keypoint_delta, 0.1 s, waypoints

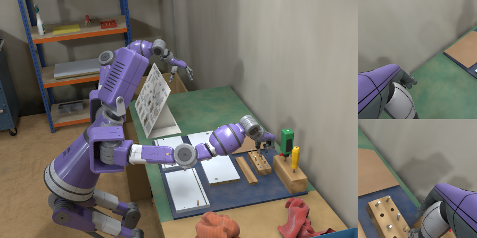R 316 1051 1523, 3 100 3, 80 -4 60, 11, tips 15 28 125, 15 65 126, 7 44 75, -10 40 66. L -47 911 2057, 0 100 0, -98 0 -19, 96, tips 15 12 123, 21 -106 124, 4 -106 125, -13 -107 122. Base. Camera 1999, -3 49 87, 100 6 0

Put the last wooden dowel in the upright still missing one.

R507533504501500499508498504t500500500i500500500m500500500r500500499 L499500499501500499501500502 B500501500
